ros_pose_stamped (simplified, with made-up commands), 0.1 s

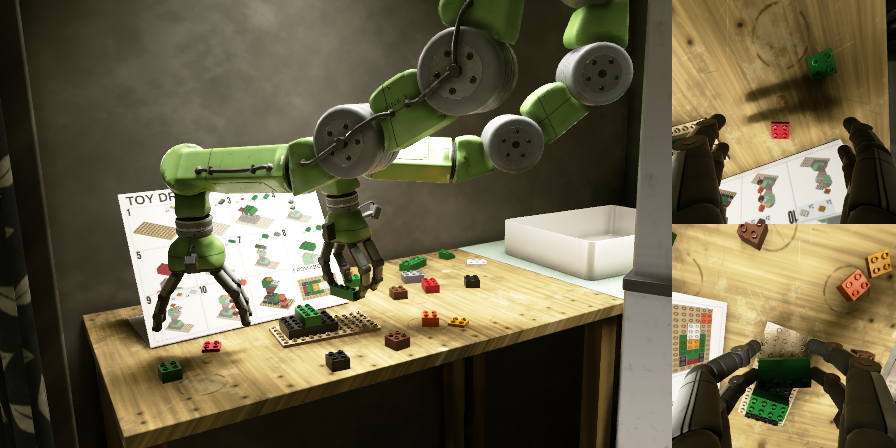R 445 4 81, -2 -13 -99, -99 15 0, 51, tips 19 -33 147, 18 33 147, -18 37 147, -18 -37 147. L 570 269 71, 5 -5 -100, 73 68 0, 126, tips 18 74 147, 18 -73 146, -18 -74 146, -18 74 146. Base. Camera -233 901 427, 61 -77 -20, -79 -62 -4
right_pose: {position: {x: 0.4454, y: 0.0042, z: 0.0811}, orientation: {x: 0.649, y: -0.758, z: 0.043, w: 0.049}}
right_gripper: {position: 0.0506}
right_thumb: {thumb_x: 0.0186, thumb_y: -0.0332, thumb_z: 0.1468}
right_index: {index_x: 0.0184, index_y: 0.0334, index_z: 0.1465}
right_middle: {middle_x: -0.0184, middle_y: 0.0372, middle_z: 0.1468}
right_ring: {ring_x: -0.0184, ring_y: -0.0372, ring_z: 0.1468}
left_pose: {position: {x: 0.5705, y: 0.2692, z: 0.0715}, orientation: {x: 0.398, y: 0.916, z: -0.013, w: 0.035}}
left_gripper: {position: 0.1261}
left_thumb: {thumb_x: 0.0183, thumb_y: 0.0742, thumb_z: 0.1465}
left_index: {index_x: 0.0184, index_y: -0.0734, index_z: 0.1465}
left_middle: {middle_x: -0.0184, middle_y: -0.0742, middle_z: 0.1465}
left_ring: {ring_x: -0.0184, ring_y: 0.0742, ring_z: 0.1465}
base: {forward: 0.0000, left: 0.0000, turn_left: 0.000}

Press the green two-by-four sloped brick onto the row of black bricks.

right_pose: {position: {x: 0.4555, y: 0.0312, z: 0.0793}, orientation: {x: 0.548, y: -0.834, z: 0.036, w: 0.049}}
right_gripper: {position: 0.0511}
right_thumb: {thumb_x: 0.0185, thumb_y: -0.0334, thumb_z: 0.1468}
right_index: {index_x: 0.0184, index_y: 0.0338, index_z: 0.1466}
right_middle: {middle_x: -0.0184, middle_y: 0.0182, middle_z: 0.1428}
right_ring: {ring_x: -0.0184, ring_y: -0.0172, ring_z: 0.1428}
left_pose: {position: {x: 0.5704, y: 0.2691, z: 0.0714}, orientation: {x: 0.398, y: 0.916, z: -0.014, w: 0.035}}
left_thumb: {thumb_x: 0.0183, thumb_y: 0.0744, thumb_z: 0.1467}
left_index: {index_x: 0.0184, index_y: -0.0744, index_z: 0.1462}
left_middle: {middle_x: -0.0184, middle_y: -0.0743, middle_z: 0.1463}
left_ring: {ring_x: -0.0184, ring_y: 0.0743, ring_z: 0.1463}
base: {forward: 0.0002, left: 0.0000, turn_left: 0.000}
